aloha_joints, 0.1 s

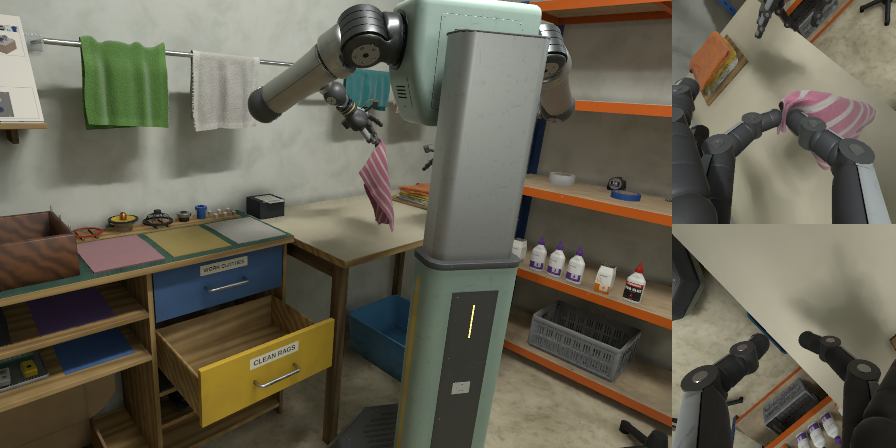R joints 54 50 -65 100 -72 -24 134, 549 -229 964, 23 17 -96, 97 -12 21, 26, tips 0 -22 145, 23 102 129, 0 21 147, -23 102 129. L joints 49 39 -46 105 -65 -6 111, 561 21 1119, 21 -74 -64, -85 19 -49, 1, tips 0 11 144, 23 -78 145, 0 -8 145, -23 -78 145. Torso joints 887. Base. Camera -994 540 1286, 93 -23 -29, -23 -97 6
[0.854, 0.677, -0.794, 1.827, -1.143, -0.100, 1.929, 0.01, 0.000, 0.011, 0.144, 0.023, -0.078, 0.145, 0.000, -0.008, 0.145, -0.023, -0.078, 0.145, 0.947, 0.877, -1.139, 1.750, -1.255, -0.414, 2.332, 0.20, 0.000, -0.022, 0.145, 0.023, 0.102, 0.129, 0.000, 0.021, 0.147, -0.023, 0.102, 0.129, 0.887, 0.000, 0.000, 0.000]

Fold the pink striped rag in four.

[0.847, 0.663, -0.773, 1.843, -1.132, -0.077, 1.926, 0.00, 0.000, 0.006, 0.142, 0.023, -0.078, 0.145, 0.000, -0.001, 0.142, -0.023, -0.078, 0.145, 0.941, 0.888, -1.138, 1.744, -1.243, -0.402, 2.300, 0.21, 0.000, -0.022, 0.145, 0.023, 0.102, 0.129, 0.000, 0.020, 0.147, -0.023, 0.102, 0.129, 0.885, 0.000, 0.000, 0.000]
